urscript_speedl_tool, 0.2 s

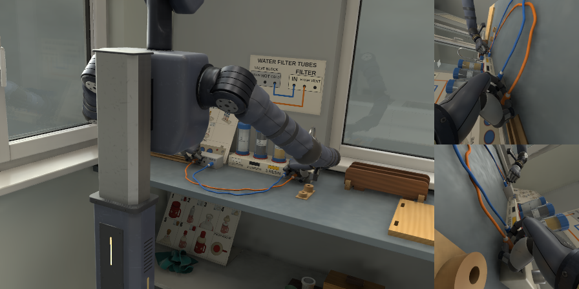R 345 571 1652, -1 83 56, -86 -30 41, 2, tips 21 35 104, 18 59 107, 6 45 62, -10 43 56, -22 42 51. L -65 569 1796, 35 83 43, -84 8 53, 3, tips 19 -34 106, 19 -59 107, 6 -45 63, -10 -43 56, -22 -42 51. Base. Camera 585, 1 26 97, 100 -5 0

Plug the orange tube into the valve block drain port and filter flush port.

speedl(in_tool([0.027, -0.002, -0.015, 0.00, 0.00, 0.00]), a=5) # right
rq_move(255) # right
set_thumb([0.000, 0.000, 0.000]) # right
set_index([0.000, 0.000, 0.000]) # right
set_middle([0.000, 0.000, 0.000]) # right
set_ring([0.000, 0.000, 0.000]) # right
set_little([0.000, 0.000, 0.000]) # right
speedl(in_tool([0.031, 0.001, -0.015, 0.00, 0.00, 0.00]), a=5) # left
rq_move(255) # left
set_thumb([0.000, 0.000, 0.000]) # left
set_index([0.000, 0.000, 0.000]) # left
set_middle([0.000, 0.000, 0.000]) # left
set_ring([0.000, 0.000, 0.000]) # left
set_little([0.000, 0.000, 0.000]) # left
set_base([0.000, 0.000, 0.00])
